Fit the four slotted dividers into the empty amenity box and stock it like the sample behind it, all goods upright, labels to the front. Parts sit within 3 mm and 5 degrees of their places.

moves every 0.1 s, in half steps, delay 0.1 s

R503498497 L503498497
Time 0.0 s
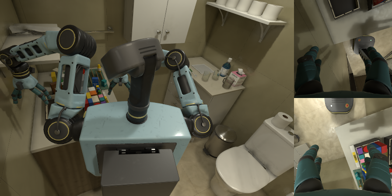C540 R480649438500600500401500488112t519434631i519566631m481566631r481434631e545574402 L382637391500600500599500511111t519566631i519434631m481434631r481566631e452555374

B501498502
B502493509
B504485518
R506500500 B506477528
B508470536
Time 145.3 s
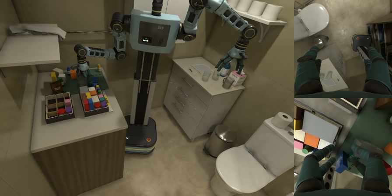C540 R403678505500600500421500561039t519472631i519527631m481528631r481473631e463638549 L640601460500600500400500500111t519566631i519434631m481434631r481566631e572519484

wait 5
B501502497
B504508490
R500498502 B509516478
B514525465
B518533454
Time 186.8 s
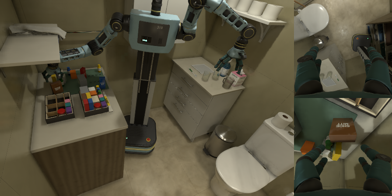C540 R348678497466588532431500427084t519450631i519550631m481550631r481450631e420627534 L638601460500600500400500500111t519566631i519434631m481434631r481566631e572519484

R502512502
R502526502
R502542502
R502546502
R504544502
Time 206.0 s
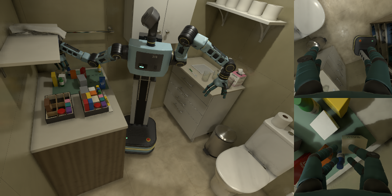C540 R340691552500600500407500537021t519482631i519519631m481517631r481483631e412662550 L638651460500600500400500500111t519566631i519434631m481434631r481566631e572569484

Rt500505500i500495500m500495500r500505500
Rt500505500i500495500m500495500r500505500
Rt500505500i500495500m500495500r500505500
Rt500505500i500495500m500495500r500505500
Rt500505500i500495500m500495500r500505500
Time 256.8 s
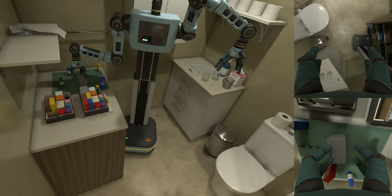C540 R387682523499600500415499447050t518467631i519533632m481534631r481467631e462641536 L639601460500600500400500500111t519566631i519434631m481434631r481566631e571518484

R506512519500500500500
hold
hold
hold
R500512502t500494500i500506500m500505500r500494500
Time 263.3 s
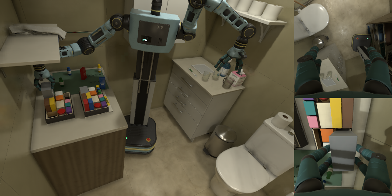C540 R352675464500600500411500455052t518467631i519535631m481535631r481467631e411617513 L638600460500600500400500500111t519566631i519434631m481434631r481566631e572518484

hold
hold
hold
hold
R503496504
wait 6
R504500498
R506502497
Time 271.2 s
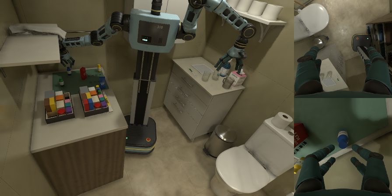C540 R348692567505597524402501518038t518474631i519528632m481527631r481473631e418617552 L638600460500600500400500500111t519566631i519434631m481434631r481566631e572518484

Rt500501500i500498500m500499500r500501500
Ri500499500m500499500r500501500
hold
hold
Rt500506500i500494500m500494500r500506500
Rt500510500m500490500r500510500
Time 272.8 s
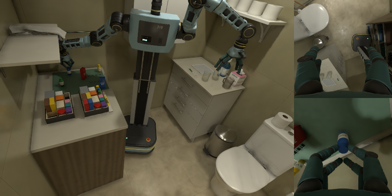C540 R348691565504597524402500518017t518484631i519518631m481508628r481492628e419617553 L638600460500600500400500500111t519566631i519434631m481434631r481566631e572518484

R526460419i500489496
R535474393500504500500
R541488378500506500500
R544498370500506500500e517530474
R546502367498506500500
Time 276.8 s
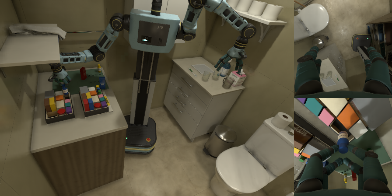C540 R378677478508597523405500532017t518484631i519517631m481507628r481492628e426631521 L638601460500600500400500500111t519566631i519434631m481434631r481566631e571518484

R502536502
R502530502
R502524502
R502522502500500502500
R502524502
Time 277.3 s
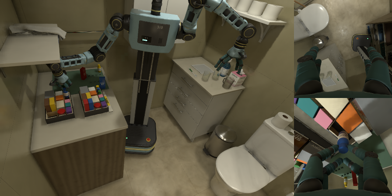C540 R378685478508597523405500531017t518484631i519517631m481507628r481492628e427632520 L638600460500600500400500500111t519566631i519434631m481434631r481566631e571518484

R502532502
R502538502
R502538502
R502532502
hold
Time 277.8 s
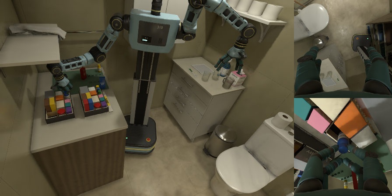C540 R377693478508597523405500532017t518484631i519517631m481507628r481492628e428632519 L638601460500600500400500500111t519566631i519434631m481434631r481566631e571518484

hold
R504500502
hold
hold
R502500502t500505499i500492498
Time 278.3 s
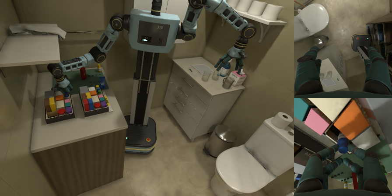C540 R378694478507597523405500531017t518484631i519517631m481507628r481492628e428632519 L638601460500600500400500500111t519566631i519434631m481434631r481566631e571518484

R500502500t500502499i500497499
R500500500t500499500i500501500m500501500r500499500
R502498502t500497500i500503500m500503500r500497500e494496503
R502492502t500495500i500504500m500505500r500495500
R502484502
R500470502t500498500m500505501r500495501
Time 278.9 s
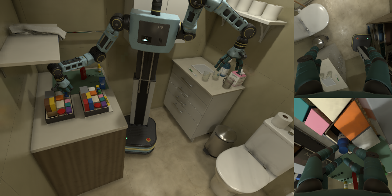C540 R378694478507597523405500531023t518481631i519520631m481510628r481490628e428632519 L638601460500600500400500500111t519566631i519434631m481434631r481566631e571518484

R501458506500498500500i500499500m500506502r500494502
R498452520504486498500m500507502r500493502
R493454539508470499500m500506502r500494502
R488472565509450505500
R488490583508436513500m500503501r500497501
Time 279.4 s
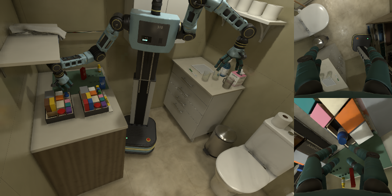C540 R377686481506597525403499525025t518479631i519521631m481518630r481482630e426631523 L638601460500600500400500500111t519566631i519434631m481434631r481566631e571518484

R489506593506428519500
R488510597502424520500
R484510597498424520500
R480508596496422518500
R473504593493420511500
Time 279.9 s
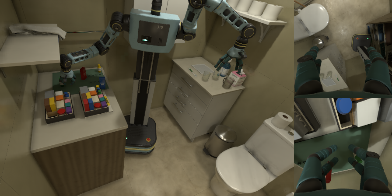C540 R373686501477595523407485467025t518479631i519521631m481520631r481480631e432627553 L638600460500600500400500500111t519566631i519434631m481434631r481566631e571518484

R465498592491420505500
R455490585492420497500e518438587
R450484581493422491500e513458556
R443478574498422486500e497472526
R438474565500424480500e477482503
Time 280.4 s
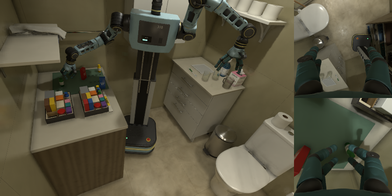C540 R364685520470596500441482422025t518479631i519521631m481520631r481480631e436617569 L639601460500600500400500500111t519566631i519434631m481434631r481566631e572519484

R432470558505426476500e454484482
R433468552509428475500e437482470
R434468548513428477500
R440472543515430478500
R460480527514438482500
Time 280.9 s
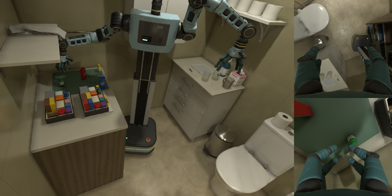C540 R351680531488599493483491402025t518479631i519521631m481520631r481480631e426613566 L638600460500600500400500500111t519566631i519434631m481434631r481566631e572518484

R485488508514450486500
R507498491511468491500
R520504482
R518506486502494498500
hold
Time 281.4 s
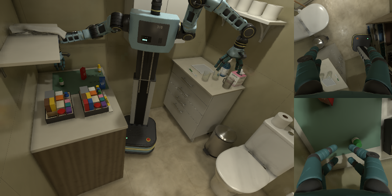C540 R348678532500600500517500401025t518479631i519521631m481520631r481480631e417608561 L638600460500600500400500500111t519566631i519434631m481434631r481566631e572518484

R504500498
hold
hold
hold
hold
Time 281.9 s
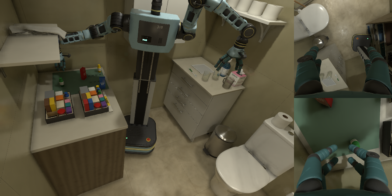C540 R348678531500600500517500402025t518479631i519521631m481520631r481480631e417608561 L638600460500600500400500500111t519566631i519434631m481434631r481566631e571518484

hold
R502498500
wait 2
B503502496
B511509484
B522519467
B534528451
B542533440
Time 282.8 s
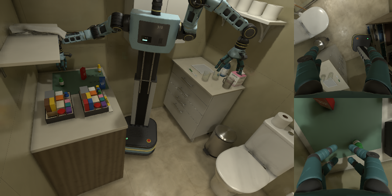C540 R350679536501600500513499401025t518479631i519521631m481520631r481480631e422608562 L637599452500600499400500504111t519566631i519434631m481434631r481566631e573518477

B548537434
B548538432
B545535436
B538530445
B529523458
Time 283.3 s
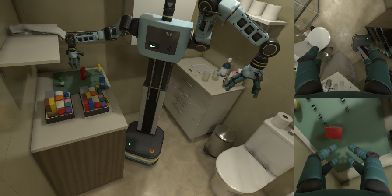C540 R372678549500600500490500400025t518479631i519521631m481520631r481480631e446608560 L632601401500600500404500527111t519566631i519434631m481434631r481566631e573518443

B518514474
hold
hold
hold
hold
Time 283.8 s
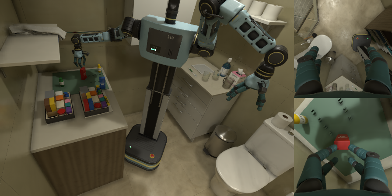C540 R379678554500600500482500402025t518479631i519521631m481520631r481480631e454608558 L626600385500600500406500535111t519566631i519434631m481434631r481566631e572518431

hold
hold
R505496495
hold
hold
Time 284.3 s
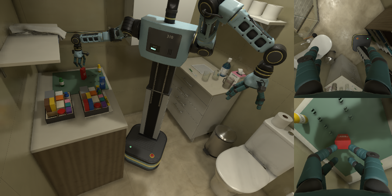C540 R379678553500600500482500402025t518479631i519521631m481520631r481480631e454608558 L626601385500600500406500535111t519566631i519434631m481434631r481566631e572518431

hold
hold
hold
R504496499501500506500t500497500i500503500m500504500r500496500
R504496499503500512500t500485500i500515500m500516500r500484500e523516503
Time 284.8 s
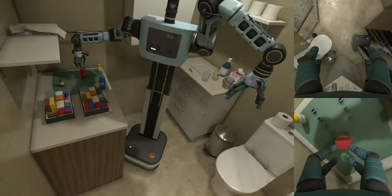C540 R379678554500600500482500402025t518479631i519521631m481520631r481480631e454608558 L626600385500600500406500535111t519566631i519434631m481434631r481566631e572518431

R504496501503500520500t500484500i500516500m500516500r500484500e542526504
R505496503505500528500
R505494503507500535500
R506492501507500537500
R506490501507500539500e574530499
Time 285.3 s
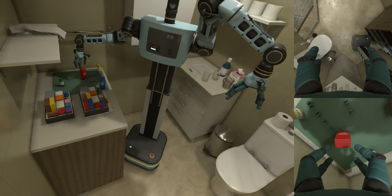C540 R379678554485599503482500402056t518464631i519536631m481536631r481464631e463612559 L626600385500600500406500535111t519566631i519434631m481434631r481566631e572519431

R504492501507498537500e573540486
R504494499506498534500e564538483
R504496499505500528500
R504496499503500522500
R502496501502500516500
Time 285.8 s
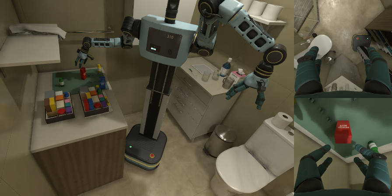C540 R379676554460591507483500402057t518463631i519536631m481536631r481463631e477618558 L626601385500600500406500535111t519566631i519434631m481434631r481566631e572518431

R502498501
hold
hold
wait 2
R500500500
hold
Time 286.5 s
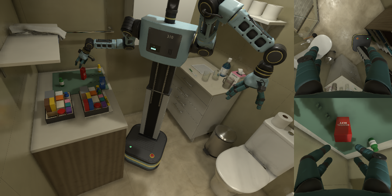C540 R379676554454588508483500402057t518463631i519536631m481536631r481463631e480619557 L626600385500600500406500535111t519566631i519434631m481434631r481566631e572518431

R500500502
hold
R502500501
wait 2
R502510500
R502522500
R502536500
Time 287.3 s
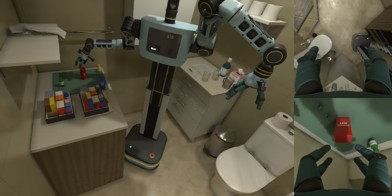C540 R379678554454588508483500402057t518463631i519536631m481536631r481463631e480620557 L626600385500600500406500535111t519566631i519434631m481434631r481566631e572518431

R502540500
R502536500
R502528500
hold
R502506501
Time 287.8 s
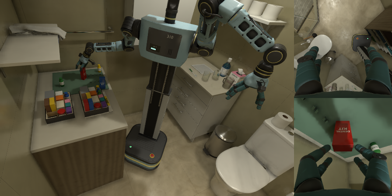C540 R379685554454588508483500402057t518463631i519536631m481536631r481463631e480622555 L626600385500600500406500535111t519566631i519434631m481434631r481566631e572518431

hold
hold
Rt500510500i500495500m500495500r500505500
hold
Rt500505500m500495500r500505500
Rt500503500i500495500m500495500r500505500
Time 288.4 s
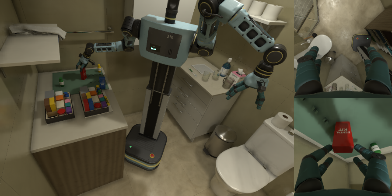C540 R379685554454588508483500402048t518470631i519534631m481534631r481466631e480622555 L626600385500600500406500535111t519566631i519434631m481434631r481566631e572518431

Rt500501500i500499500m500495500r500505500
Rt500501500m500498500r500502500
Rt500504499i500494499m500496499r500504499
Rt500507498i500488498m500491498r500509498
Rt500509498i500486497m500489497r500511497
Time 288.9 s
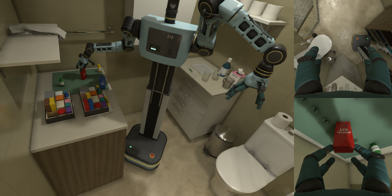C540 R379685554454588508483500402044t518472631i519532631m481528631r481472631e480622555 L626600385500600500406500535111t519566631i519434631m481434631r481566631e572518431

Rm500491498r500509498
Rt500510498i500484496m500493498r500507498
Ri500485497
R502488500t500509498i500487497m500499500r500501500
R502472500t500507499i500489498m500502501r500498501
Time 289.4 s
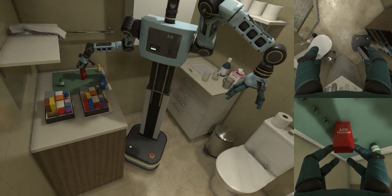C540 R379685554454588508483500402042t518473631i519531631m481517628r481483628e480622555 L626600385500600500406500535111t519566631i519434631m481434631r481566631e572518431

R503452485500496500500t500506500i500491499m500505502r500495502
R502436458500490500500t500505500i500492499m500506502r500494502
R503436427500484500500t500504499i500493499m500506501r500494501
R504448398500478500500i500494499m500505501r500495501
R504462382500476500500t500503499i500495499m500504501
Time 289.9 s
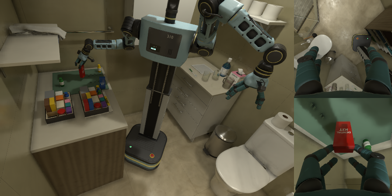C540 R379673543453588505490500400043t518472631i519531631m481523630r481477630e480619557 L626600385500600500406500535111t519566631i519434631m481434631r481566631e572518431

R504468373500474500500t500505499i500493499m500501500r500499500e476512487
R504470371500472498500t500508499i500487498m500494499r500506499e469512483
R506472371498472499500t500510498i500484497m500491498r500509498
R506472371498472500500
R508474371498474500500t500508498i500486497m500497499r500503499
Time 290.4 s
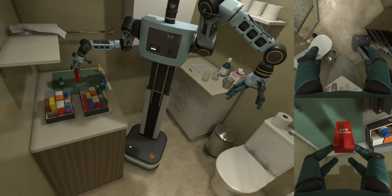C540 R380667515453588496510500401042t518473631i519531631m481518629r481482629e473622554 L626600385500600500406500535111t519566631i519434631m481434631r481566631e572518431

R508476371498476500500t500506499i500489498m500502501r500498501
R510478372498478500500t500505499i500491498m500505501r500495501
R514482371499480502500t500504500i500493499m500506502r500494502
R518484372497482505500i500494499m500506501r500494501
R522486371495486505500t500503500r500495501
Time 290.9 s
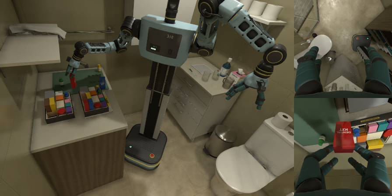C540 R382663490454588489525500403043t518472631i519532631m481522630r481478630e464624549 L626601385500600500406500535111t519566631i519434631m481434631r481566631e572518431

R525488373495488505500t500503499i500495499m500504500
R525490373495488505500r500497500
R525490373495488505500t500504499i500493499m500499500r500501500
R522492371495488505500t500507498i500488498m500494499r500505499e459518425
R518492370493490506500t500510498i500484497m500490498r500510498e464518418
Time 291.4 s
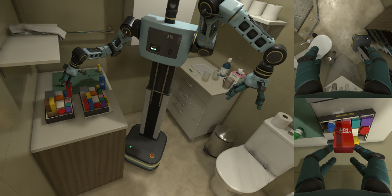C540 R387661461451585482533499406043t518472631i519532631m481525630r481475631e454627537 L626601385500600500406500535111t519566631i519434631m481434631r481566631e572518431

R506498373492490508500e467516413
R490506375490488511500t500509498i500486497m500495499r500505499e471510414
R466516385489488513500t500507499i500489498m500501500r500499500
R441526399489488515500t500505499i500491499m500505501r500495501
R421534420494490508500t500504499i500492499m500506501r500494501
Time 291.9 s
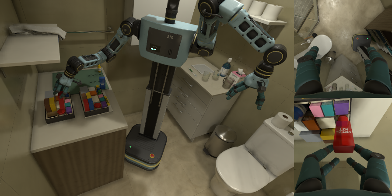C540 R385663434447581474540497409042t518473631i519531631m481518629r481482629e447630519 L626601385500600500406500535111t519566631i519434631m481434631r481566631e572518431

R410540444503492495500i500494499m500506501r500494501
R415538465511494485500t500503499m500505501r500495501
R428532482514496480500t500504500i500493499m500502501r500498501
R449526492514498480500t500507499i500488498m500496500r500504500
R468522497511500485500t500510498i500484497m500492498r500508498
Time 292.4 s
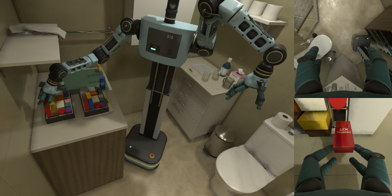C540 R367671423453585476545499411043t518472631i519532631m481524630r481476630e439625501 L626601385500600500406500535111t519566631i519434631m481434631r481566631e572518431

R486516501506500490500
R497510503t500507498i500488498m500498499r500502499
Rt500505499i500490498m500503501r500497501
Rt500504499i500492498m500506501r500494501
R502498501i500493499m500506501r500494501
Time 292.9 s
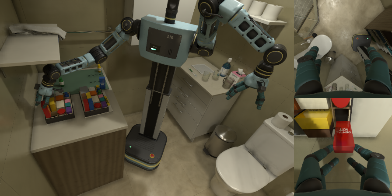C540 R364674423458588479545500411042t518473631i519531631m481520630r481480630e436621494 L626600385500600500406500535111t519566631i519434631m481434631r481566631e572518431

Rt500504500i500494499m500505501r500495501
Ri500493499m500502500r500498500
Rt500508498i500487497m500496499r500504499
Rt500510497i500485497m500493498r500507498
R503496503t500509498i500486498m500494499r500506499
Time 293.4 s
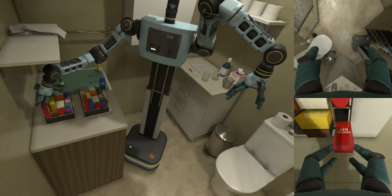C540 R364674423458588479545500411042t518473631i519531631m481521629r481479629e436621494 L626601385500600500406500535111t519566631i519434631m481434631r481566631e572518431

Rt500507499i500488498m500498500r500502500
Rt500506499i500490498m500502501r500498501
Rt500504499i500492498m500505501r500495501
Ri500493499m500505501r500495501
Rt500503499i500494499m500505501r500495501
Rm500503501r500497501
